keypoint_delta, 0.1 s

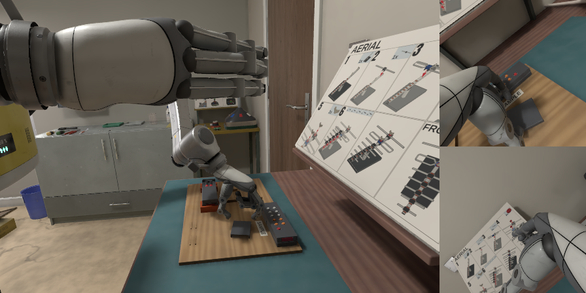R -15 -15 306, 49 14 86, 87 -1 -49, 104, tips 9 -10 133, 25 112 135, 7 113 135, -11 113 131. L 34 363 618, -1 100 -9, -99 0 15, 34, tips 14 -16 125, 16 -86 127, 6 -47 80, -11 -43 71. Base. Camera 410, -2 25 97, 100 6 0

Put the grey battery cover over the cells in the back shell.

R500500500501500499501500499 L499519494505500501496500502t500500500i500500500m500500500r500500499 B500500500
